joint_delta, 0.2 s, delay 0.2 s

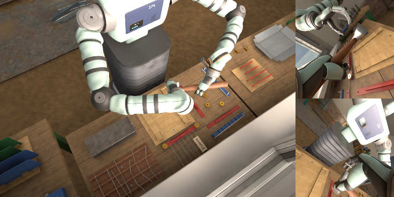R joints 72 35 -57 85 158 -118 -60, 409 -41 194, -11 21 -97, -94 31 17, 44, tips 13 11 105, 17 67 105, 3 68 105. L joints 48 55 -50 113 78 -52 7, 475 95 130, 16 -11 -98, -40 90 -17, 0, tips 29 -55 85, 17 -35 55, 4 -34 54. Torso joints 227. Base. Camera 710 -349 1001, -36 22 -90, 52 85 0

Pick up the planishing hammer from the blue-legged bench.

R500499498497501500498499t500500500i500500500m500500500 L502501496495510507493500t500497498i502495492m501500498 T501 B500500500
